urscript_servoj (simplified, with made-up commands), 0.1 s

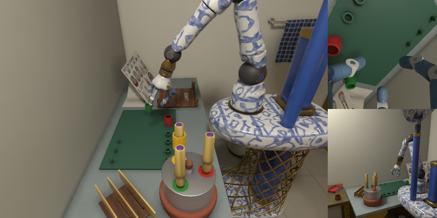R joints -22 14 -26 128 22 19 -30, 496 -11 229, 37 0 -93, 92 14 37, 59, tips 0 -37 147, 32 19 147, -32 18 147. Torso joints 570. Camera 396 782 692, 6 -84 -54, -100 -4 -5
servoj([-0.3772, 0.2453, -0.4494, 2.2338, 0.3812, 0.3268, -0.5244])
rq_move(149)
set_thumb([0.000, -0.037, 0.147])
set_index([0.032, 0.019, 0.147])
set_middle([-0.032, 0.018, 0.147])
set_torso([0.570])

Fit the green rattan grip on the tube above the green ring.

servoj([-0.2128, 0.3424, -0.3852, 2.1902, 0.4972, 0.2780, -0.6137])
rq_move(150)
set_thumb([0.000, -0.037, 0.146])
set_index([0.033, 0.019, 0.147])
set_middle([-0.032, 0.019, 0.146])
